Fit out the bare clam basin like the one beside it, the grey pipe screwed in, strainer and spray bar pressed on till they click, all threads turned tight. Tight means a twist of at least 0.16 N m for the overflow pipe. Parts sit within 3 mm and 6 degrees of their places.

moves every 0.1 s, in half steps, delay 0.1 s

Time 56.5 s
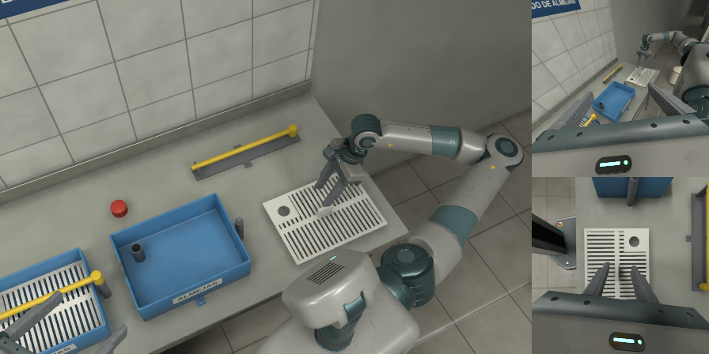C557 R549835450468594487468502595050e653781444 L428739332542544579589497455128e391785242

R521556500
R505536497
R501518498
hold
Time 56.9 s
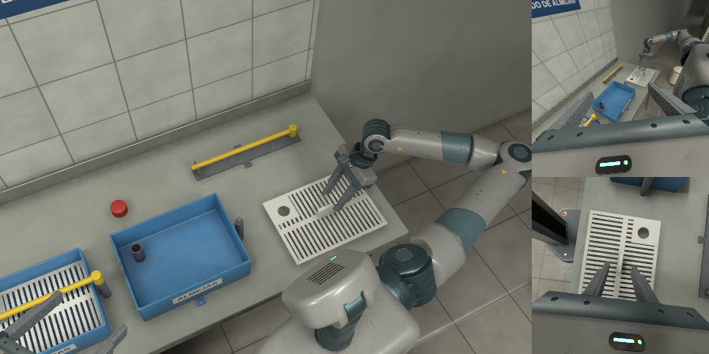C557 R554844451467593484457500590050e658780439 L427739332542544579589496455128e391785242

hold
hold
hold
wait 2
R501498498
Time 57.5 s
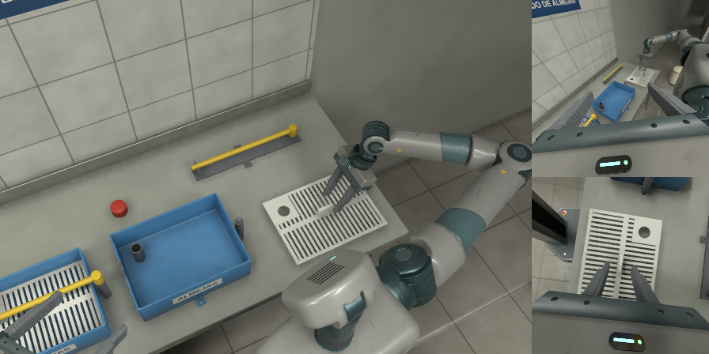C557 R554845451467593484456500590050e658780439 L427739332542544579589497455128e391785242

R499500497
hold
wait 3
R501500498500500500496
R499504497
